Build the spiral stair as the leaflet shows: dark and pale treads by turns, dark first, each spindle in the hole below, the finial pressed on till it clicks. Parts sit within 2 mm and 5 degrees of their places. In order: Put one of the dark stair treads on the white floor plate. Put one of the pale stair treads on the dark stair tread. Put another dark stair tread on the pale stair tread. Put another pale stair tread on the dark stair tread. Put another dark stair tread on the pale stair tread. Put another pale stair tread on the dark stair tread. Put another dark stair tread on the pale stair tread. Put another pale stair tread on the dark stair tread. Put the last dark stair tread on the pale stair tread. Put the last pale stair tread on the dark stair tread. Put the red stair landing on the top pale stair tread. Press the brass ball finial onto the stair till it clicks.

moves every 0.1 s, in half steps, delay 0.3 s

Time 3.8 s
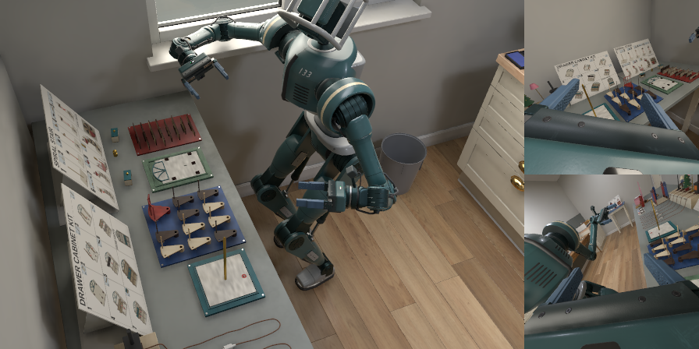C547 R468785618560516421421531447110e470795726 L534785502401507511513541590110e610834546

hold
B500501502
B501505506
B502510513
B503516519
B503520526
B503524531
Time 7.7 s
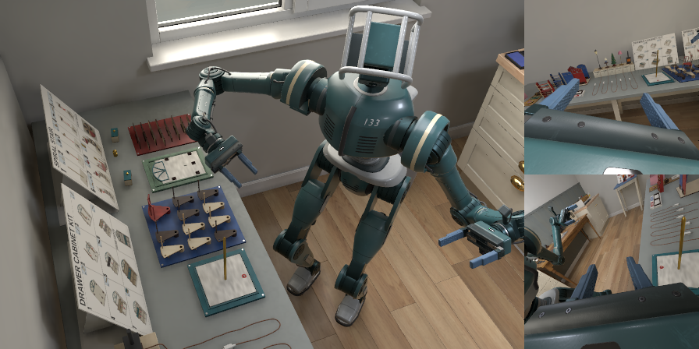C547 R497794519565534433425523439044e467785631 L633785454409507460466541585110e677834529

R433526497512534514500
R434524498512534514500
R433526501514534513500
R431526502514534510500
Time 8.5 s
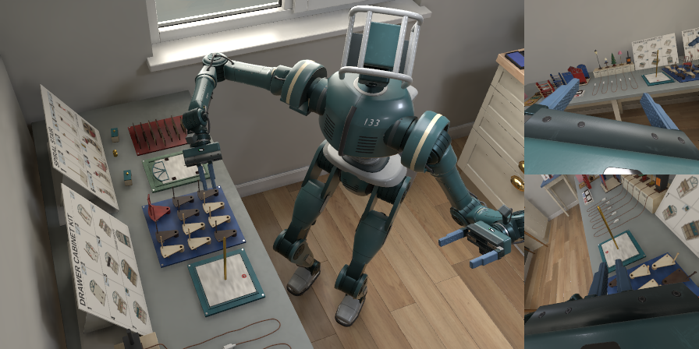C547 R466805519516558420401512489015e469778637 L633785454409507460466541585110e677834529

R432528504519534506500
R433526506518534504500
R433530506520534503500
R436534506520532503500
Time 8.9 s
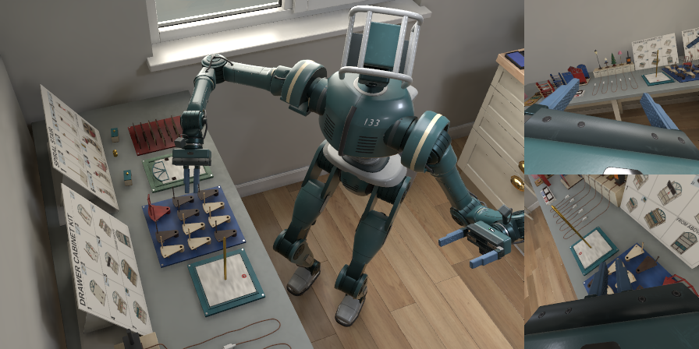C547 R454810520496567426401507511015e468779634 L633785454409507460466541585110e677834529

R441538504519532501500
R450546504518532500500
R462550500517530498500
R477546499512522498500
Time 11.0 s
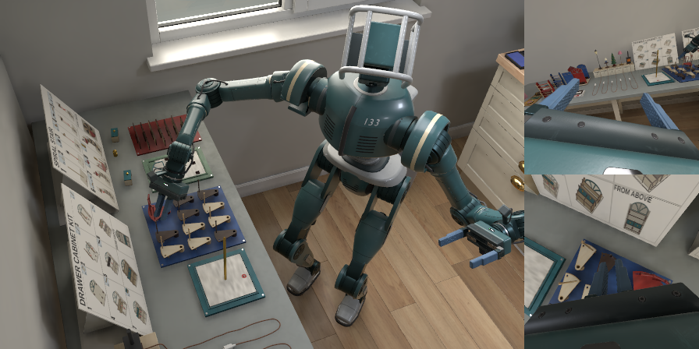C547 R430837514471581450413500550015e465792614 L633785454409507460466541585110e677834530

hold
hold
R500500500500498500485
hold
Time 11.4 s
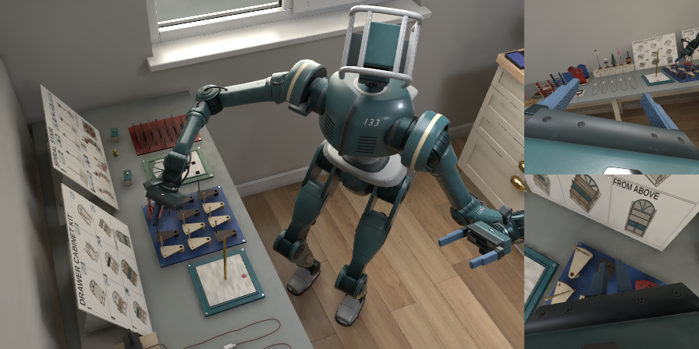C547 R428842512471581450413500550015e465794611 L633785454409507460466541585110e677834530

hold
hold
hold
hold
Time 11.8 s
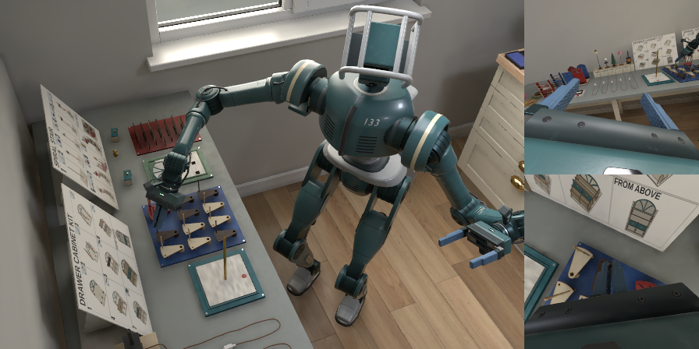C547 R428842511471581449413500549003e465794612 L633785454409507460466541585110e677834530

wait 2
R500498500
R500488500
R500474500
R500454500
R501436497
R501414497
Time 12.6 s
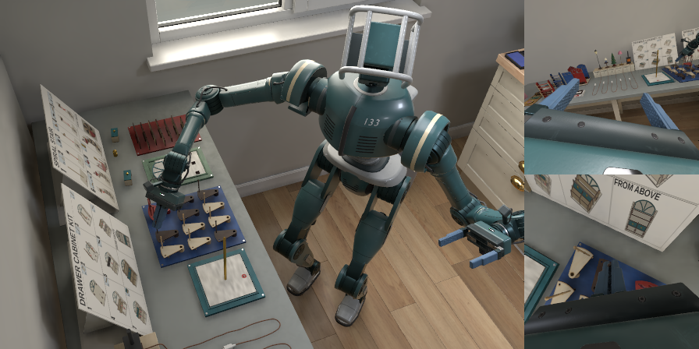C547 R428839512471581449413500549003e465793612 L633785454409507460466541585110e677834530

R505398493500496500500
R524398476500494500500
R543412457502492499500
R555422442500492500500
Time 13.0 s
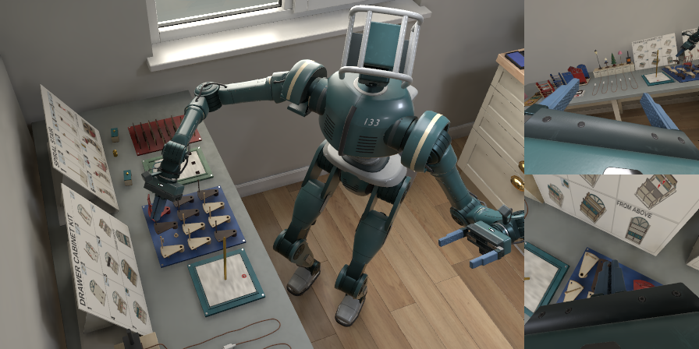C547 R428825511471581449413500549003e464788611 L633785454409507460466541585110e677834530

R562426436500492500500
R563430435500492500500
R565430435500492500500
R567434434500492500500
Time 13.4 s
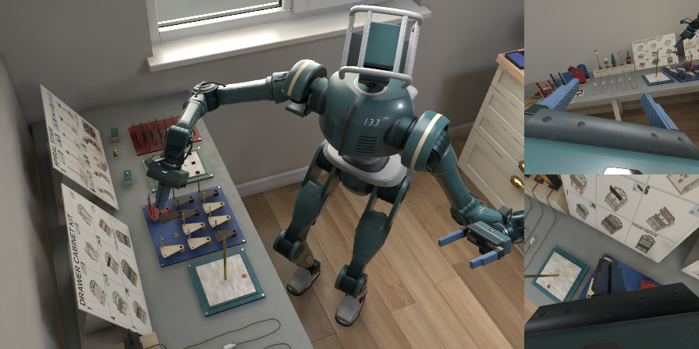C547 R438806502474581448410500544003e463784600 L633785454409507460466541585110e677834530

R569438433500492500500
R571452429500492500500
R570468430498492501500
R555484445498494501500
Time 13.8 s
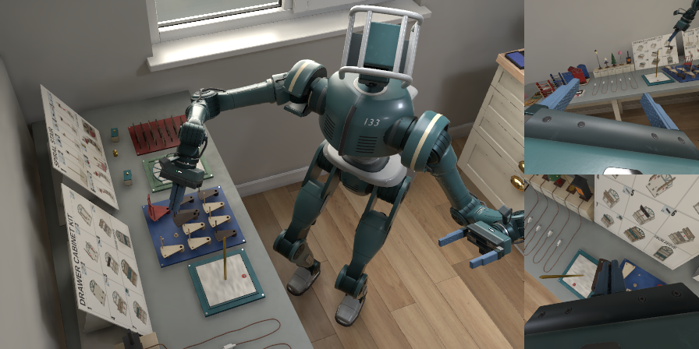C547 R452792488478581447408500539003e465779583 L633785454409507460466541585110e677834530

R535494464
R518500482
hold
hold
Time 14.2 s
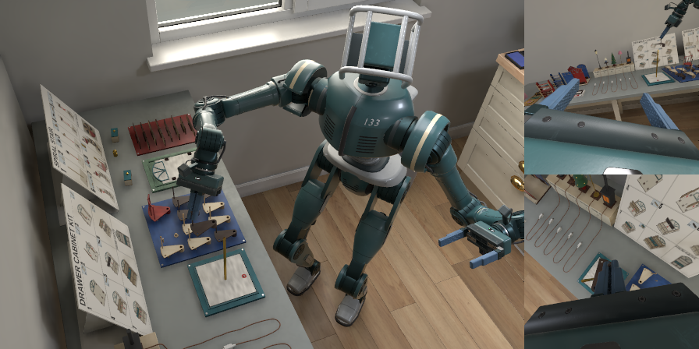C547 R465786475480581445406500534003e469775571 L633785454409507460466541585110e677834530

hold
hold
R508500494500500500507
R515502485
R519502481
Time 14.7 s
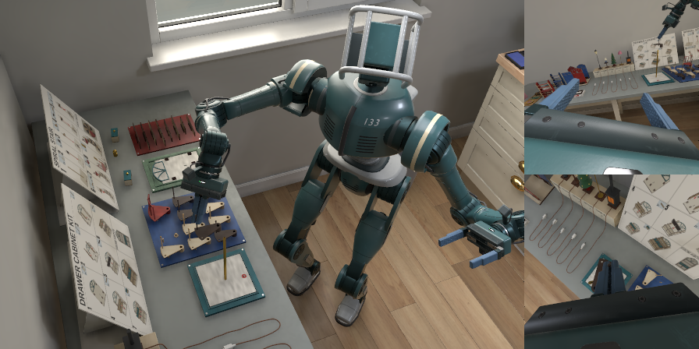C547 R466786474480581445406500534003e469775571 L633785454409507460466541585110e677834530

R518502482500500500507
R513504486
R511508490
R506514495
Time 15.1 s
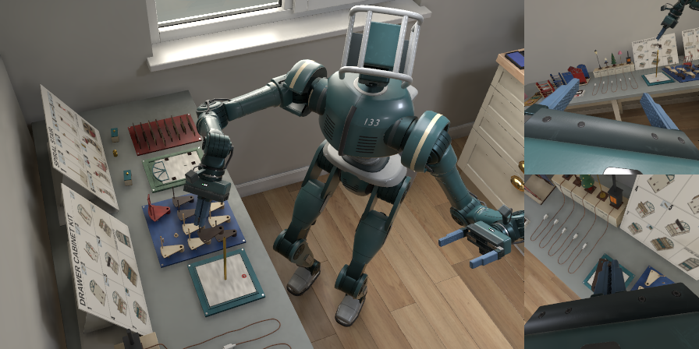C547 R469786471480581445406500534003e471775567 L633785454409507460466541585110e677834530

R503520496
R500526496
R503526492
R509520482
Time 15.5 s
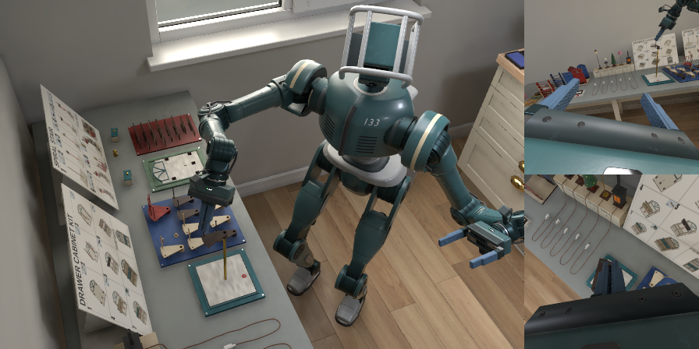C547 R471789469480581445406500534003e472776566 L633785454409507460466541585110e677834530

R514512475
R517510473
R520510474
R525510478
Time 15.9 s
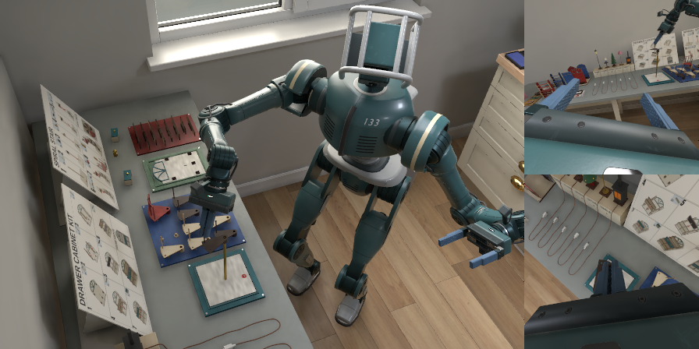C547 R472793466480581445406500534003e473778564 L633785454409507460466541585110e677834530

R528510481
R530510484
R531508486
R532508492
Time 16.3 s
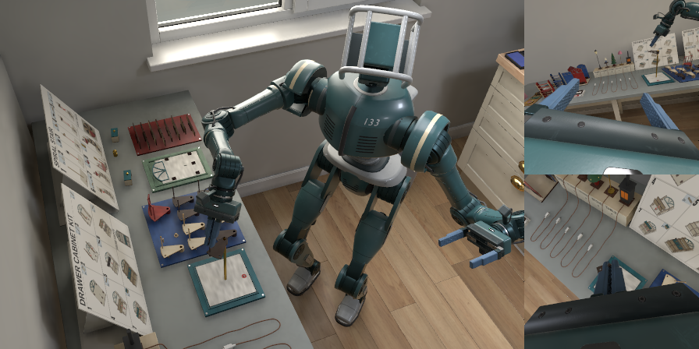C547 R478795460480581445406500534003e476778560 L633785454409507460466541585110e677834530

R534510496
R534512500
R533514503
R533514508
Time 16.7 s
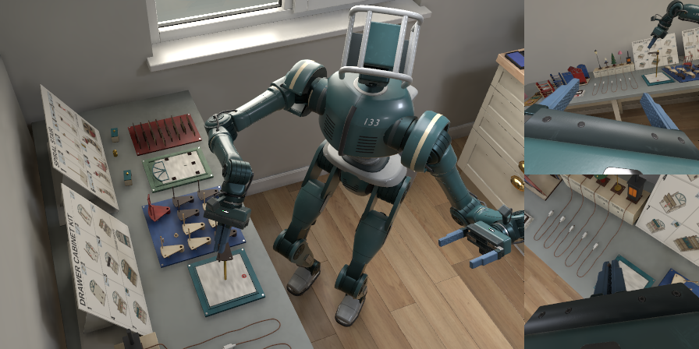C547 R483797459480581445406500534003e478779557 L633785454409507460466541585110e677834530

R532514513
R529516517
R526516520502500499507
R524518524
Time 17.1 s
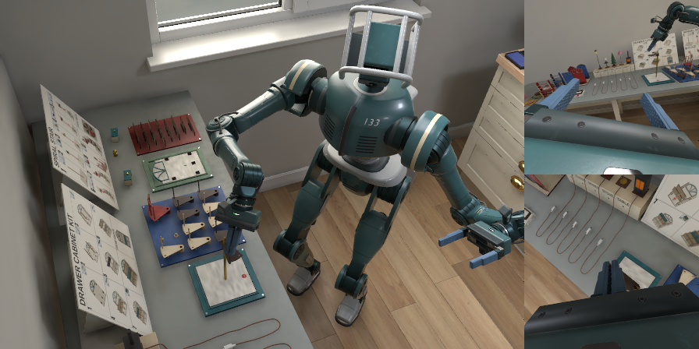C547 R490800460480581445406500534003e479781557 L633785454409507460466541585110e677834530

R522520525
R518522527
R516520530
R510522533
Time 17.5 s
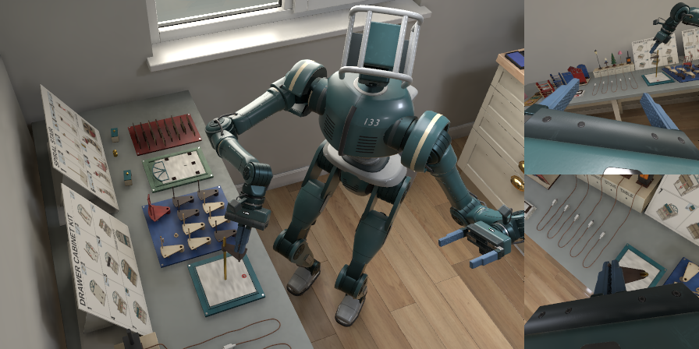C547 R496804464480581446406500534003e478784559 L633785454409507460466541585110e677834530

R508524532
R503526532
R501528531
R498544522
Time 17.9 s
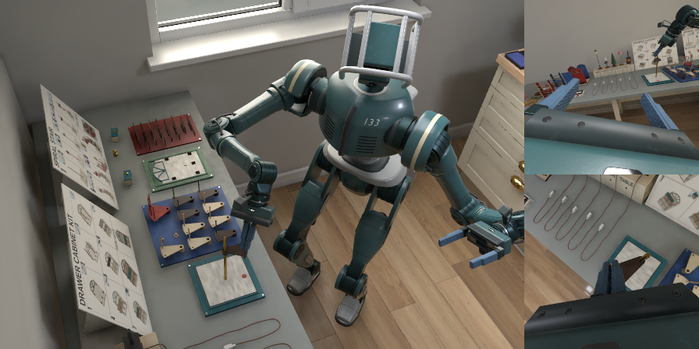C547 R499808471480581445406500534003e475788564 L633785454409507460466541585110e677834530

R500562509
R499580503
R500588500499500498507
R500586500
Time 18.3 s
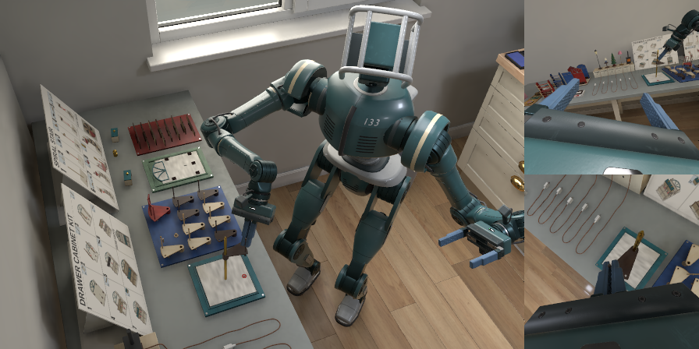C547 R499818476480581445406500534004e474792569 L633785454409507460466541585110e677834530

R500570500
R500550500
R500536500
R500520500e498500501
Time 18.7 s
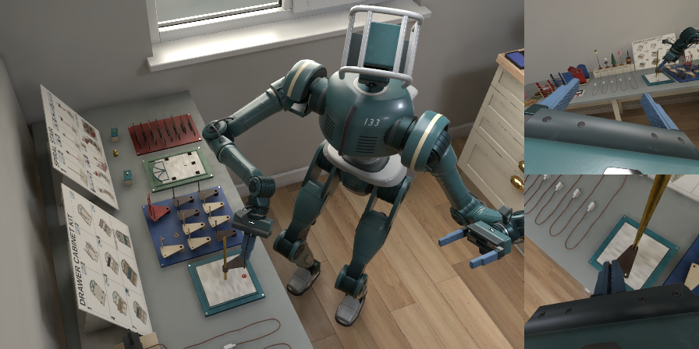C547 R499835476480581445406500534003e475800572 L633785454409507460466541585110e677834530

Re497494499
hold
hold
R500500500502498499500
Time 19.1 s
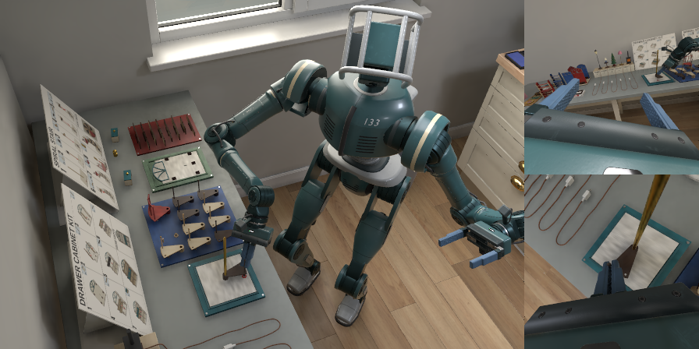C547 R499840476480581445406500534003e475801573 L633785454409507460466541585110e677834529

R501502502504496498500
R501502502504496498500
R501502502504496498500
R502506499
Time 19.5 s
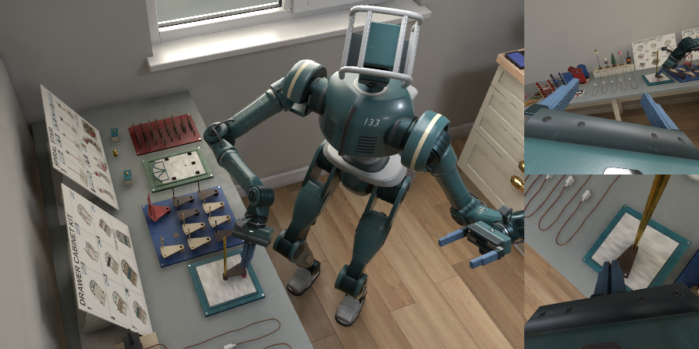C547 R499839476481582446406501533003e475801573 L633785454409507460466541585110e677834530

R502508499
R501508502
R501504502500500500500
hold
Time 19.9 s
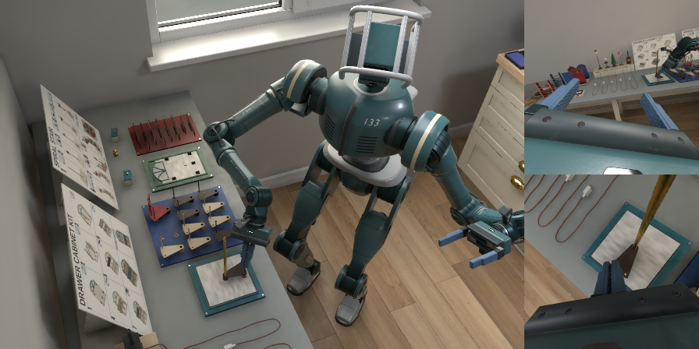C547 R499840476483583447405501531003e475801573 L633785454409507460466541585110e677834530

hold
R502500499500500500512
hold
hold
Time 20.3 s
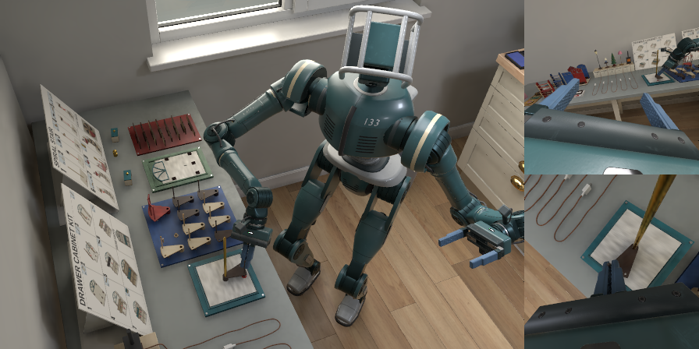C547 R499841476483583447405500532003e475801573 L633785454409507460466541585110e677834530

hold
R500492504
R502480512
R507458526
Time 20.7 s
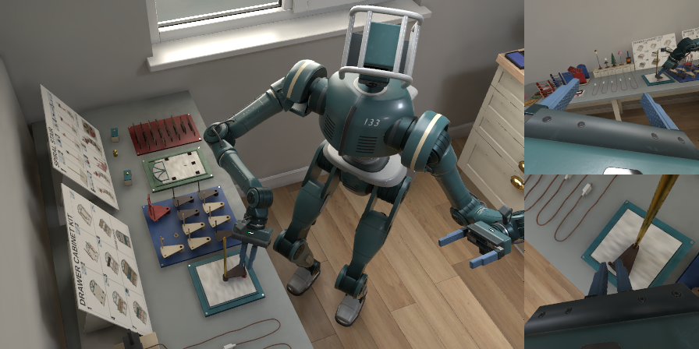C547 R499841476483583447405500531015e475801573 L633785454409507460466541585110e677834530

R512434541500498500500
R496432554500494500500
R457450561500492500500
R423474560502494499500
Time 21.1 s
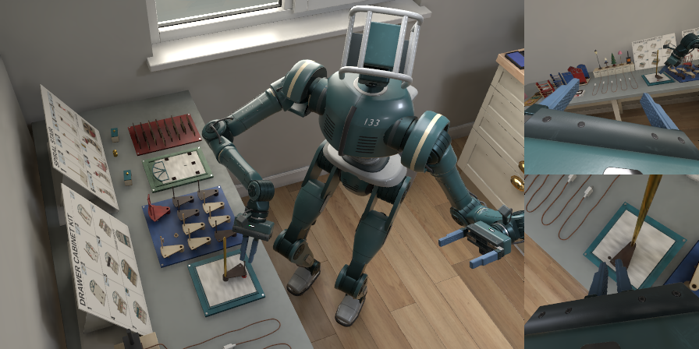C547 R501833481483583447405500531015e473798575 L633785454409507460466541585110e677834530

R409488559502494499500
R408494557500492500500
R405494556500492500500
R405492556500494500500
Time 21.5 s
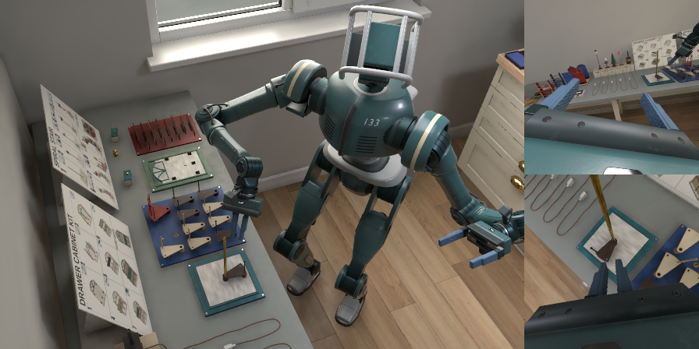C547 R487825494486583446403500526015e466793592 L633785454409507460466541585110e677834530

R405496556501494502500
R413508550501492502500
R424526540500494500500
R446540526500496500500
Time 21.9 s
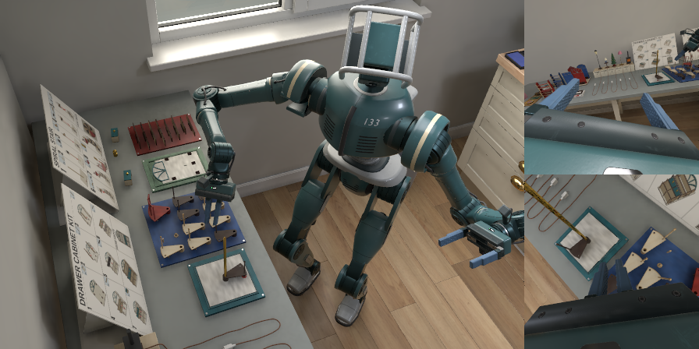C547 R468824506488583445402500521015e464788610 L633785454409507460466541585110e677834530

R473544509
R493532499500498500500
R501514497
hold
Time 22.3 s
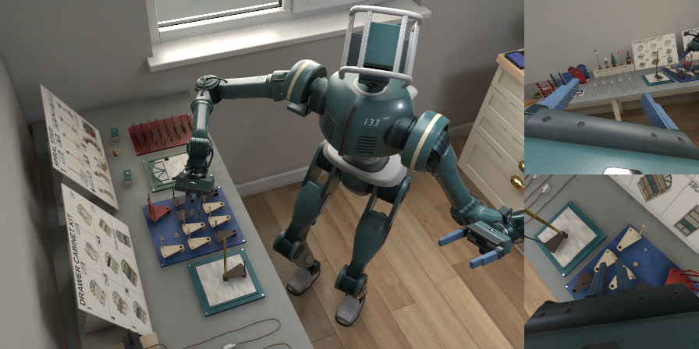C547 R456831512490583445402500518015e464788617 L633785454409507460466541585110e677834530

hold
hold
R499510494
R497522486
R496534479e500510482
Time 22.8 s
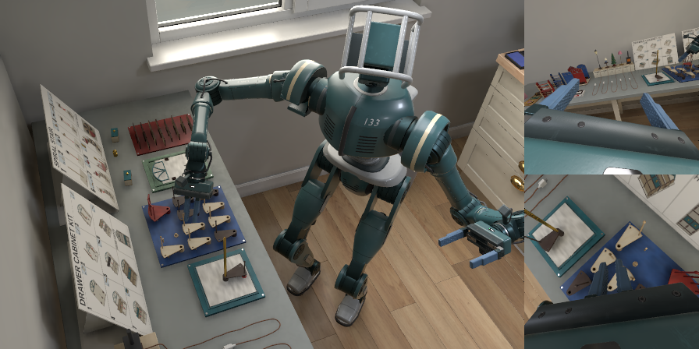C547 R456833512491583445401500517015e464789617 L633785454409507460466541585110e677834530

R497538477
R498534479
R498528483
R497514490
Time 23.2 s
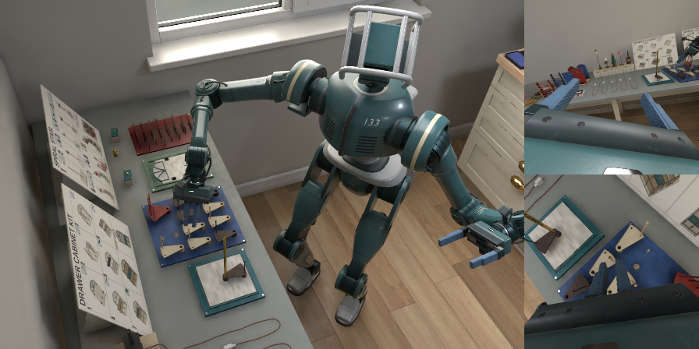C547 R455839507491583445401500517015e464791613 L633785454409507460466541585110e677834530

R501504497
hold
R500500500500500500485
hold
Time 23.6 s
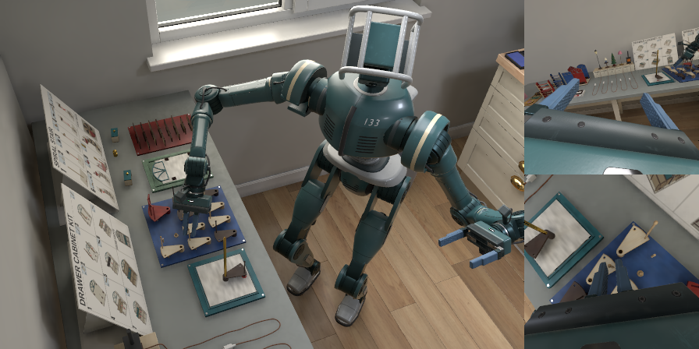C547 R455843505491583445401500517015e465793610 L633785454409507460466541585110e677834529

hold
hold
hold
hold
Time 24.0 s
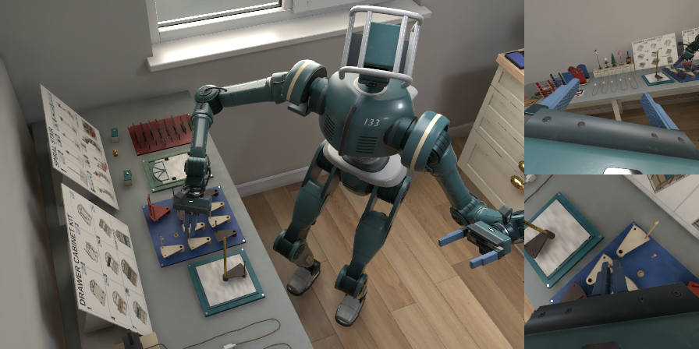C547 R455843505491583445401500517003e465793610 L633785454409507460466541585110e677834529

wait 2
R500498500
R500488500
R500476500
R500462500
R500448500500502500500
R499426498500506500500
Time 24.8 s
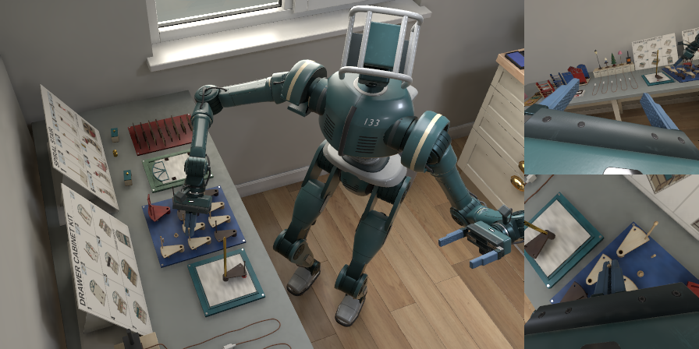C547 R455841505491583445401500517002e465792611 L633785454409507460466541585110e677834529

R499406498500510500500
R503400489500516500500
R509400477500522500500
R517406464500526500500
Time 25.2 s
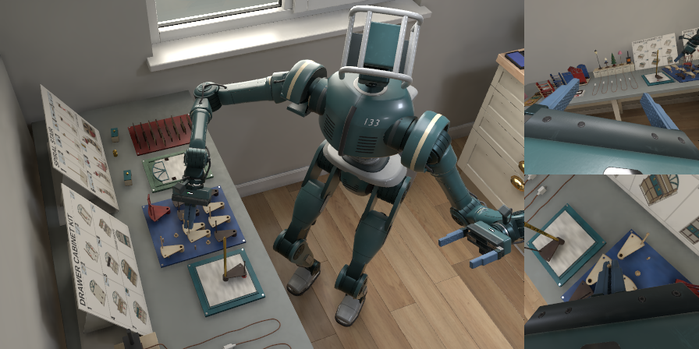C547 R455825505488583445402500521002e463788610 L633785454409507460466541585110e677834529

R523410457500526500500
R525412453500526500500e501464425
R526414450500526500500
R527422448500526500500
